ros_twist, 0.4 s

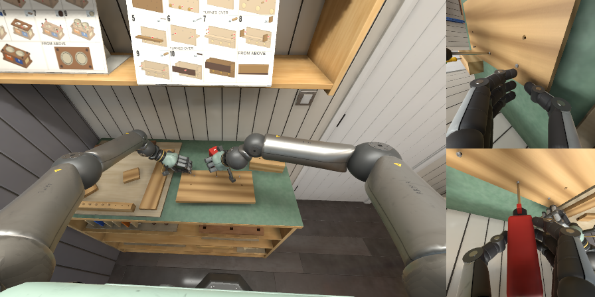R 602 55 1051, 54 36 -76, -58 82 -2, 35, tips 0 -26 144, 23 27 147, 0 27 147, -23 27 147. L 633 214 928, 4 -70 -72, -5 71 -70, 13, tips 0 15 144, 23 -15 146, 0 -15 147, -23 -15 146. Base. Head 2 47. Camera 132 4 1640, 68 3 -73, 4 -100 0

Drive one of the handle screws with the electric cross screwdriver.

right_twist: {linear: {x: -0.001, y: -0.002, z: -0.003}, angular: {x: 0.00, y: 0.00, z: 0.00}}
right_gripper: {position: 0.020}
right_thumb: {thumb_x: 0.000, thumb_y: 0.000, thumb_z: 0.000}
right_index: {index_x: 0.000, index_y: 0.000, index_z: 0.000}
right_middle: {middle_x: 0.000, middle_y: 0.000, middle_z: 0.000}
right_ring: {ring_x: 0.000, ring_y: 0.000, ring_z: 0.000}
left_twist: {linear: {x: 0.000, y: 0.000, z: 0.000}, angular: {x: 0.00, y: 0.00, z: 0.00}}
left_gripper: {position: 0.024}
left_thumb: {thumb_x: 0.000, thumb_y: 0.000, thumb_z: 0.000}
left_index: {index_x: 0.000, index_y: 0.000, index_z: 0.000}
left_middle: {middle_x: 0.000, middle_y: 0.000, middle_z: 0.000}
left_ring: {ring_x: 0.000, ring_y: 0.000, ring_z: 0.000}
cmd_vel: {linear: {x: 0.000, y: 0.000}, angular: {z: 0.000}}
head: {pan: 0.00, tilt: 0.00}
